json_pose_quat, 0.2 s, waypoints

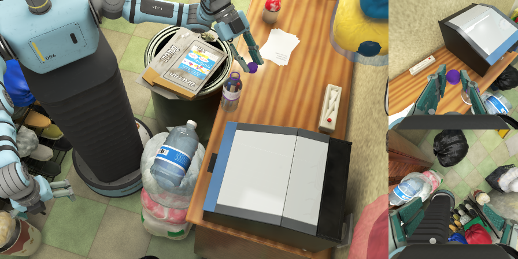R 552 -212 130, 0 0 -100, 0 -100 0, 120. L 475 472 240, 78 16 -61, 9 -99 -14, 31. Camera 938 17 1100, -37 21 -90, 48 88 1
{"right": {"position": [0.552, -0.212, 0.130], "rotation": [0.000, 1.000, 0.000, -0.002], "gripper": 0.120}, "left": {"position": [0.475, 0.472, 0.240], "rotation": [0.082, -0.897, -0.011, -0.434], "gripper": 0.031}}

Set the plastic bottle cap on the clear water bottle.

{"right": {"position": [0.553, -0.212, 0.130], "rotation": [0.000, 1.000, 0.000, -0.001]}, "left": {"position": [0.460, 0.435, 0.245], "rotation": [0.060, -0.900, 0.062, -0.427], "gripper": 0.000}}
